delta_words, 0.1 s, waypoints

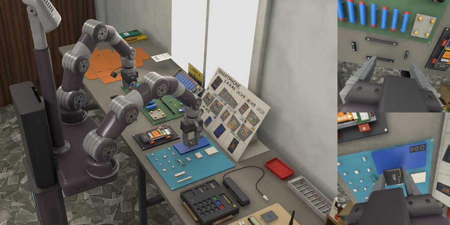R 109 1293 1606, 0 100 0, 88 0 48, 51. L -199 1220 1922, 0 100 0, 46 0 -89, 94. Base. Camera 1354, 0 58 82, 100 0 0

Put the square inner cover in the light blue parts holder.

R right 24 down 12 near 27 tipaway 0 close 10 L right 0 tipaway 0 B500500500
